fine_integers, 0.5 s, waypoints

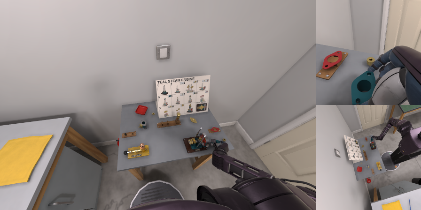R 331 -434 34, 64 -4 -77, -4 -100 1, 39, tips 13 4 104, 12 75 105, 5 37 61, -8 34 54, -18 33 50. Base. Camera 127 -17 710, 66 -11 -75, -17 -99 0
33133,-43377,3378,29252,-554,10658,3918,1265,423,10436,1241,7522,10522,512,3680,6147,-829,3405,5444,-1810,3268,4953,0,0,0

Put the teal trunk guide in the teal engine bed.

33133,-43377,5178,29251,-554,10660,2418,1367,2369,10340,1398,5572,10425,513,3681,5704,-825,3399,5098,-1653,3268,4641,-9,-9,-7
